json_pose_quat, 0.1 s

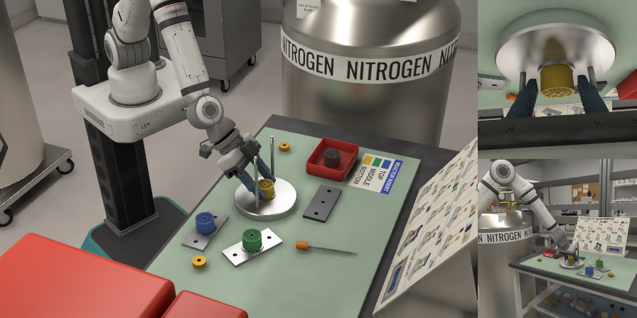R 686 -27 55, 58 27 -77, -42 91 0, 53. Base. Camera 1519 -741 900, -65 50 -57, 64 77 -5
{"arm": {"position": [0.686, -0.027, 0.055], "rotation": [0.333, -0.201, 0.918, 0.075], "gripper": 0.053}, "base": [0.000, 0.000, 0.000]}

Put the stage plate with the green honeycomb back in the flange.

{"arm": {"position": [0.679, -0.030, 0.065], "rotation": [0.334, -0.201, 0.918, 0.075]}, "base": [0.000, 0.000, -0.001]}
